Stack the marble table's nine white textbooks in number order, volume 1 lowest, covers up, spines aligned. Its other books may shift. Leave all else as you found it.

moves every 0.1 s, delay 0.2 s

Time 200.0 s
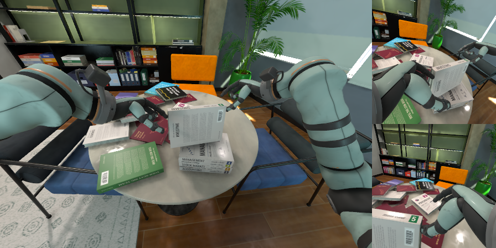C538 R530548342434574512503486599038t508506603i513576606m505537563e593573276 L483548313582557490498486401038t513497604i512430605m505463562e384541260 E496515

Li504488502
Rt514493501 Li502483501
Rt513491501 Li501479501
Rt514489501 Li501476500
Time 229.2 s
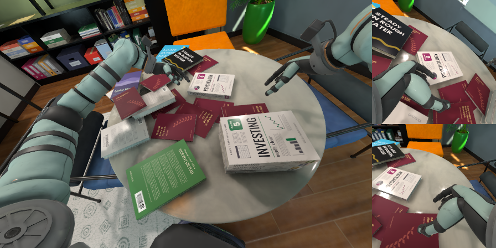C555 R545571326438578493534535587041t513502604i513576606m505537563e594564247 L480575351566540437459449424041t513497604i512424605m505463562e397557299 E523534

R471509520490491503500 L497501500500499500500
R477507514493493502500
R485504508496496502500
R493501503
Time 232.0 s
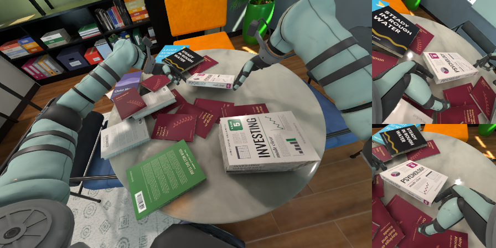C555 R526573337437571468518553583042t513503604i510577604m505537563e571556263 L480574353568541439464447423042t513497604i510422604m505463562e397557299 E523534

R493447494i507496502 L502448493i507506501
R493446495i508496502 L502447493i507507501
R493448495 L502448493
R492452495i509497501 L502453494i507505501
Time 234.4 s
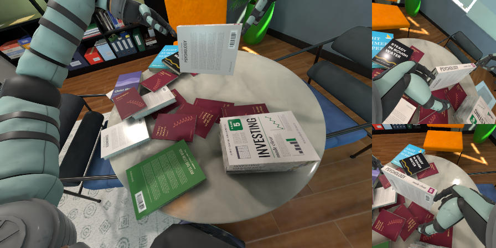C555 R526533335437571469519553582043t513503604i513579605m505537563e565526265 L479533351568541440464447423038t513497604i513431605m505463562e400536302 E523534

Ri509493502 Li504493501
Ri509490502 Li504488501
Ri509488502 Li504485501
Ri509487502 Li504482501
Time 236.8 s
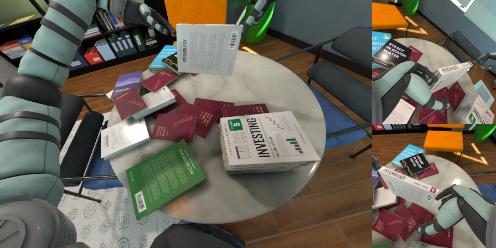C555 R526533335437571469519553582045t513503604i510584604m505537563e565526266 L479533350568540438463447424035t513497604i515436606m505463562e400536302 E523534

Li503491499
Li505502501
Ri505501501 Li506510504
Ri505506501 Li507516505
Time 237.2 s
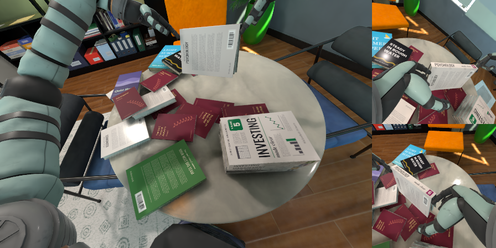C554 R525533335437571468518553583036t513503604i515565605m505537563e565526266 L479533351568541439464447424050t513497604i510406601m505463562e400536302 E523534

Ri505510501 Li507520505
Ri504513501 Li507523505
Ri504515500 Li507525504
Ri504516500 Li507525504
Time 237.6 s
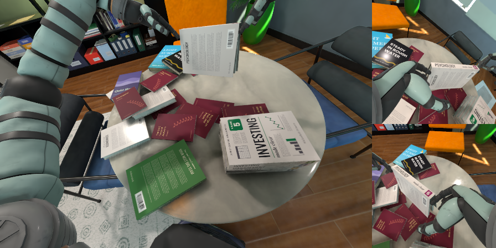C555 R525533335437571468518553583035t513503604i516563606m505537563e565526266 L479533351568541439464447423048t513497604i510409602m505463562e400536302 E523534

Ri503515499 Li507523502
Ri505511499 Li507518501
Li506509501
Ri507496502 Li504498502
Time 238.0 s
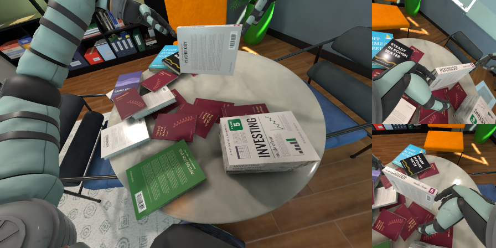C554 R526533335437571468519553583045t513503604i511584604m505537563e565526265 L479533351568541439464447423035t513497604i513435605m505463562e400536302 E523534

Ri507491503 Li503490502
Ri508488503 Li501484502
Ri508485503 Li501480502
Ri508484503 Li500478501
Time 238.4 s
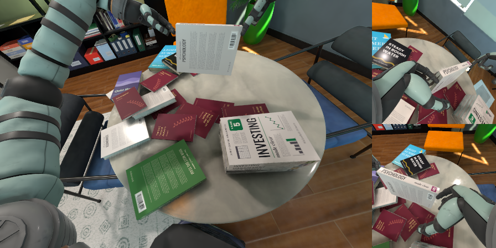C555 R526533335437571468519553583047t513503604i511588603m505537563e565526266 L479533350568540438462447424031t513497604i517444604m505463562e400536302 E523534

Ri508483503 Li501477500
Ri509484503 Li501480499
Ri509486502 Li503487498
R493499496 Li505498500
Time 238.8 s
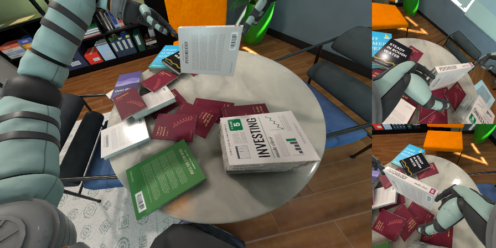C555 R526533335437571469519553582042t513503604i510577605m505537563e565526265 L479533351568541439463447424042t513497604i512421605m505463562e400536302 E523534

Li506508503
Ri505504500 Li507514505 B499499501
Ri505509501 Li507519505 B493494506
Ri505512501 Li507522505 B482484515
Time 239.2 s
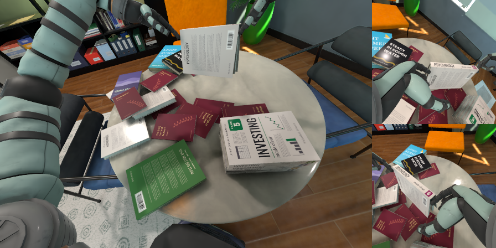C555 R525533335437571468518553583034t513503604i516562605m505537563e565526266 L479533351568541439464447424050t513497604i510406600m505463562e400536302 E523534

Ri504515501 Li507524505 B472475524
Ri504516500 Li507525504 B464468531
Ri504516499 Li507524503 B459463534
Ri504513498 Li507521501 B459462534
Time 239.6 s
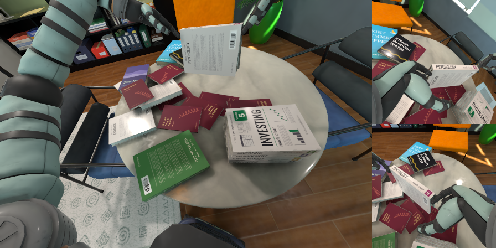C555 R528532335438571468518553583037t513503604i515568606m505537563e570526267 L481534351568541440464447423045t513497604i510416603m505463562e405536306 E523534

Ri505506499 B463466532
Ri506498501 Li505502501 B470472526
R495499501i506493502 Li503492502 B479482517
R496499502i506490503 Li502486503 B491493508
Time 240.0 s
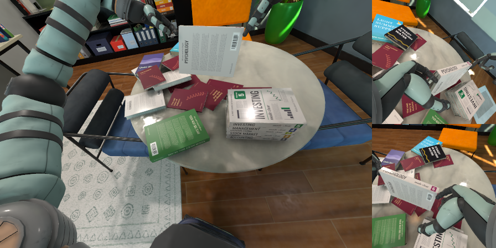C554 R528533336437571469519553583047t513503604i511588603m505537563e567527269 L482533352568541439463447424031t513497604i516444604m505463562e405537308 E523534

Ri507487503 Li501482502
Ri507485503 Li501479501
Ri508484503 Li501478500
Ri509484503 Li502480499
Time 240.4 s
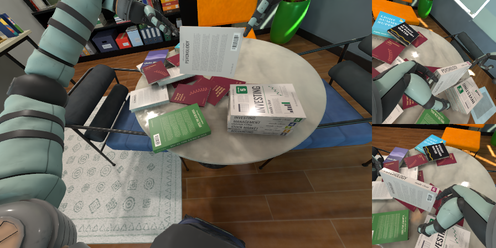C554 R528534337437571468519553582046t513503604i510586603m505537563e567526267 L482534352568540438462447424033t513497604i516439605m505463562e406537305 E523534

Ri509485502 Li502485499
Ri509489502
Li505504502
Ri505502501 Li506512504
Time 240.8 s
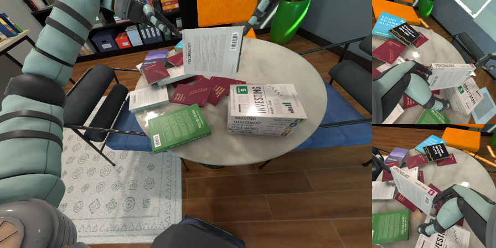C554 R528533336437571469519553583037t513503604i513568605m505537563e567526267 L481534352568541439463447424048t513497604i511409602m505463562e405536305 E523534

Ri505507501 Li506517505
Ri505511501 Li506521505
Ri505513500 Li506523505
Ri505515500 Li507525504 E497497
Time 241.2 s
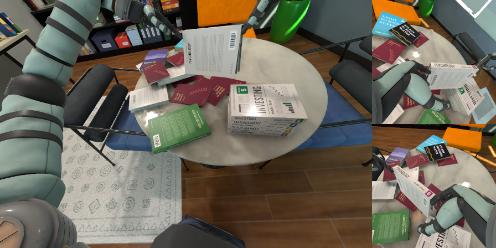C554 R528533336437571468518553583034t513503604i516562606m505537563e567526267 L481534352568541439464447424049t513497604i510408601m505463562e405536304 E523534

Ri504516499 Li508524503 E483481
Ri504515499 Li508522502 E462458
Ri505510499 Li508517501 E449442
Li506507501 E453447
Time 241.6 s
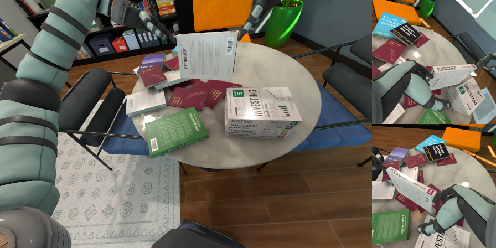C553 R524534336438571466516553583042t513503604i512577605m505537563e566527268 L476535351570541442467447422039t513497604i511427605m505463562e402537300 E520531

Ri507495502 Li504497501
Ri507490503 Li503489502
Ri507487503 Li503483502
Ri507485503 Li502479502
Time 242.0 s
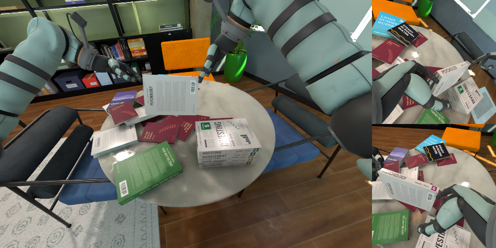C542 R504538337445571456502553585048t513503604i511589602m505537563e557531277 L456539342579540453479447418030t513497604i517445604m505463562e390541281 E510520

Ri508483503 Li501477501
Ri508483503 Li501477500
Ri509483503 Li501479499
Ri509485502 Li501486498
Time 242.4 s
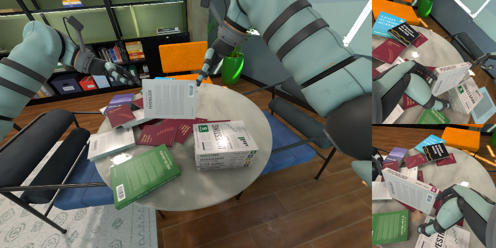C542 R504538337445571456502553585044t513503604i510582604m505537563e556531277 L454539342579540454479447418037t513497604i515431606m505463562e390541280 E510519

R496498496
Ri506498500 Li504508503
Ri505504500 Li505515505
Ri505509501 Li506519506
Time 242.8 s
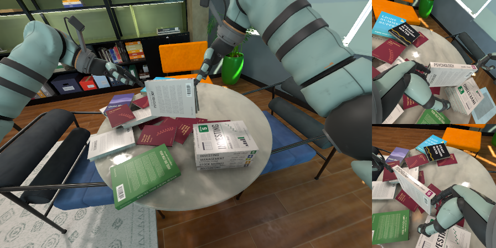C542 R503538336445571456500553585035t513503604i516563605m505537563e556531277 L455539342579541455480447418051t513497604i510405600m505463562e390541280 E510519

Ri504513501 Li507522505
Ri503516501 Li507524505
Ri503517500 Li508525504
Ri503517499 Li508524503
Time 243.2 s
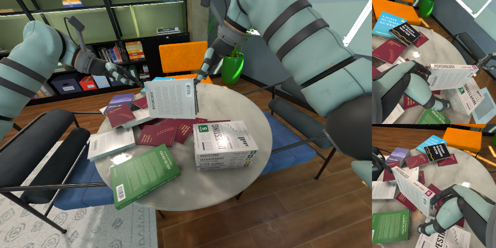C542 R503538337445571456500553585035t513503604i516563605m505537563e556531277 L454539342579541455481447418047t513497604i509412602m505463562e390541280 E510519

Ri503514499 Li508521501
hold
Ri507498501 Li505502501
Ri499493501 Li499491501
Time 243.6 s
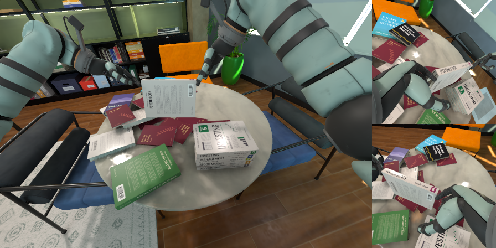C542 R503538337445571456500553585046t513503604i513585604m505537563e556531277 L455539342579540454480447418034t513497604i515438605m505463562e390541280 E510519

Ri496492501 Li497487500
Li496488499
Li497493499
Li498497500
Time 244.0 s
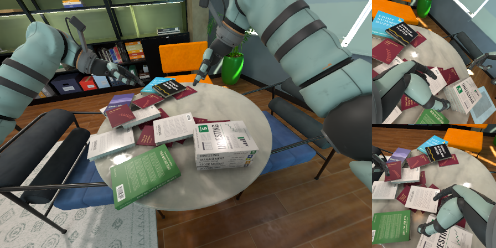C542 R502538336445570455499553585042t513503604i514578605m505537563e556531277 L456539342579540453478447418038t513497604i515429606m505463562e390542280 E510519

hold
R506498496 L506498496
R513498494500499500500 L512497493500499500500
R525497491500497500500 L523496488500497500500
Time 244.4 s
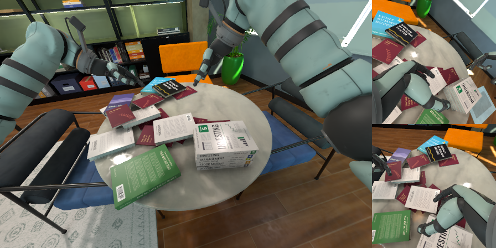C542 R502538336445570455499553585041t513503604i513576606m505537563e556531277 L456539342579539453478447418041t513497604i513424605m505463562e390542280 E510519

R535496489500496501500 L534496483500496500500
R542496487500496501500 L541497479500495500500
R545497486500495500500 L544497477500495500500
R546498486500494499500 L545497477500495500500
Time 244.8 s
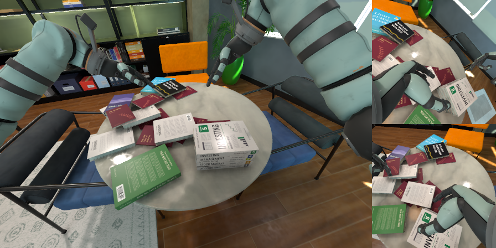C542 R514537333446570453495553585041t513503604i513576606m505537563e565534276 L468538336581540457482447417041t513497604i513424605m505463562e390542280 E510519

R546499486500494500500 L545498478500495500500
R541501487499495500500 L541500480500496499500
R535503489499496500500 L535503483500497499500
R524507492500497500500 L523507488500497500500
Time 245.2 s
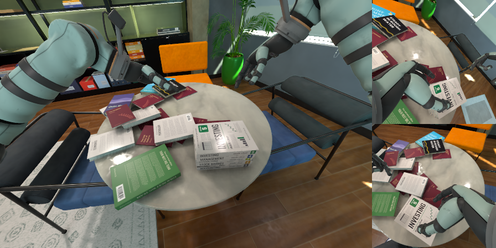C542 R534538327450570449488553584041t513503604i513576606m505537563e580536273 L488538327584540463488447416041t513497604i513424605m505463562e393541282 E510519

R513511495e505513500 L512511493
R506511496 L503512495
R503510495 L498510495
R502506490 L498506490
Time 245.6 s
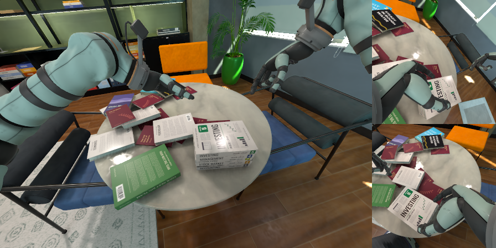C542 R543542324452570447485553584041t513503604i513576606m505537563e587540270 L496542323585539466491447416041t513497604i513424605m505463562e396541285 E510519

R501503484 L500503484
R501501478 L500501478
R501501474 L501501474
R501504471 L501504471
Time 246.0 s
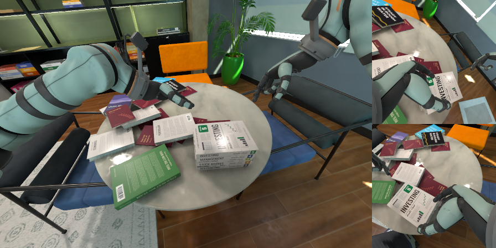C542 R544545319452570448485553584041t513503604i513576606m505537563e592544267 L496546318585539466491447416041t513497604i513424605m505463562e393543283 E510519

R501507469e518514486 L501507469
R501512470e515517487 L500512470
R501518474e513520487 L500518474
R501523483 L501523483
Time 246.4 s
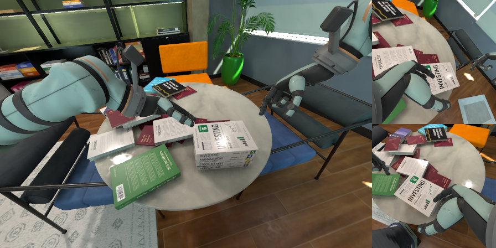C542 R544548307452571448486552584041t513503604i513576606m505537563e601548261 L496549305586539466491447416041t513497604i513424605m505463562e389542280 E510519

R500526493 L500526493
R500525501 L500525501
R500522506 L500522506
R500517506e492517503 L499517506
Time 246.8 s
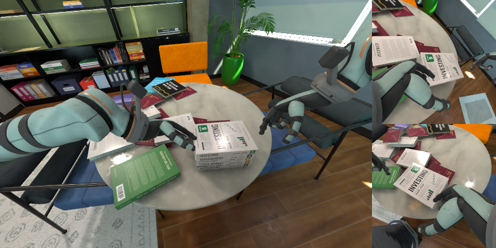C542 R545559301452570448485553584041t513503604i513576606m505537563e606557255 L496560300585539466491447416041t513497604i513424605m505463562e386546278 E510519

R499512503 L499512503
R500507501 L499508501
R501504500 L499504500
R502501499
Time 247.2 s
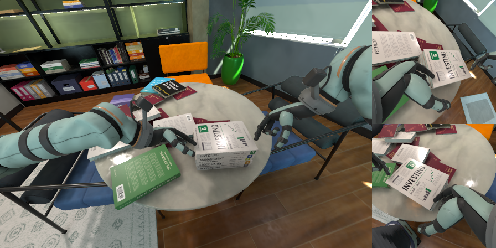C542 R545567304452570447485553584041t513503604i513576606m505537563e604564255 L496568302585539466491447416041t513497604i513424605m505463562e386551277 E510519

R502499499 L498499499
hold
hold
hold
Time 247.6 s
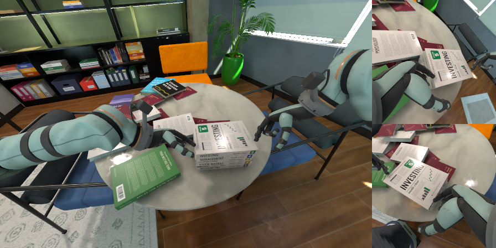C542 R545568304452570447485553584041t513503604i513576606m505537563e604565255 L495569302585539466491447416041t513497604i513424605m505463562e385551277 E510519

hold
hold
R500498498
L500498499
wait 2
R503498499 L498498499
R505498499 L496498498
